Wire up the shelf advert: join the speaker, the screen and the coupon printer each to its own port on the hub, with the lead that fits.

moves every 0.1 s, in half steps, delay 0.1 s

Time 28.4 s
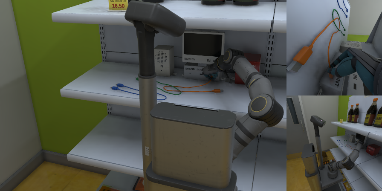C525 R570641594525573564407500537000t512530604i514542605m506536557e592625481

hold
Ri501491497
R502500505m500501499
R503498508m500501499
R506498511t501510497i501491497
R507500514500502500500t501512496i502489496m500501499
R508502517t501514495i502487495
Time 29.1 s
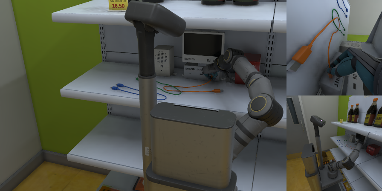C525 R570640594525573563407500537000t513530605i515542605m506537554e592625482

R510502517t501516495i502486494m500500499
R510502517t500517494i500484493
R513502519t501519493i502483492
R514504522
R515504524
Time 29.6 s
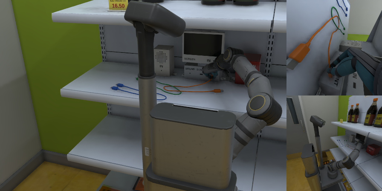C525 R571640595525573563407500537000t514530605i515542605m506538553e592625484

hold
R515504520
R514506517
R512510516
R511510516
